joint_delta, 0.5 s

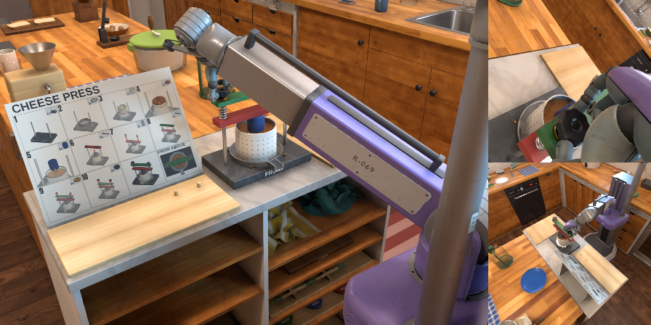R joints -29 116 172 -40 -110 73, 633 194 228, 0 0 -100, 49 -87 0, 12, tips 17 25 104, 17 72 105, 7 32 70, -8 28 65, -17 31 57. Torso joints 562. Camera -383 698 698, 76 -42 -50, -50 -87 -3

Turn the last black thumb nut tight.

R501501500501499500506t499495502i499506500m500500501r500500499l500500501
